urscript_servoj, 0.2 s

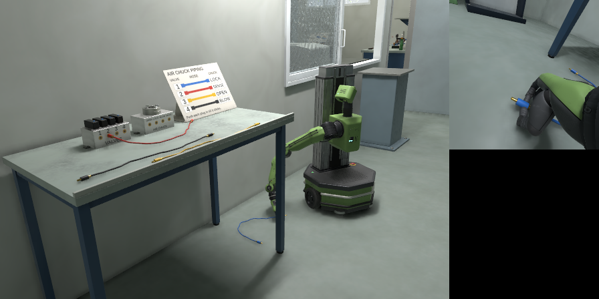R joints -53 48 58 33 75, 63 -521 17, 6 28 -96, 93 -36 -5, 2, tips 18 34 106, 19 59 107, 6 43 66, -10 40 59. Torso joints 72. Base. Camera 2125 -1668 1343, -89 32 -32, 35 94 -4
servoj([-0.9228, 0.8363, 1.0121, 0.5694, 1.3098])
rq_move(249)
set_thumb([0.018, 0.034, 0.106])
set_index([0.019, 0.059, 0.107])
set_middle([0.006, 0.043, 0.066])
set_ring([-0.010, 0.040, 0.059])
set_torso([0.072])
set_base([0.000, 0.000, 0.0000])

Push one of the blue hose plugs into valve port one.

servoj([-0.9808, 0.8932, 1.0480, 0.6138, 1.3570])
rq_move(255)
set_thumb([0.018, 0.040, 0.104])
set_index([0.020, 0.053, 0.105])
set_middle([0.006, 0.043, 0.063])
set_ring([-0.010, 0.041, 0.057])
set_base([0.000, 0.000, -0.0001])
